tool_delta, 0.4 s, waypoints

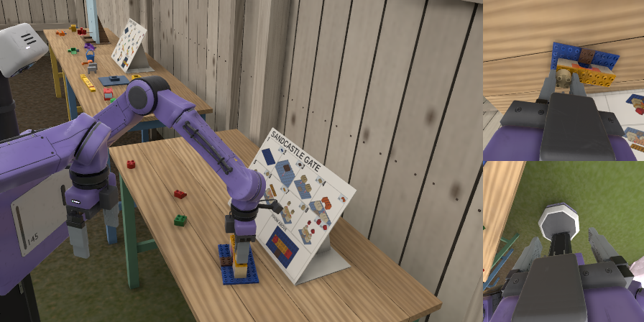R -254 540 689, 0 100 0, -28 0 -96, 94. L 44 734 887, 0 100 0, -14 0 99, 30. Base. Camera 1551, 3 46 89, 100 -6 0

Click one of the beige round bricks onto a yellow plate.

R500500500 L500500505500500500490 B500500500
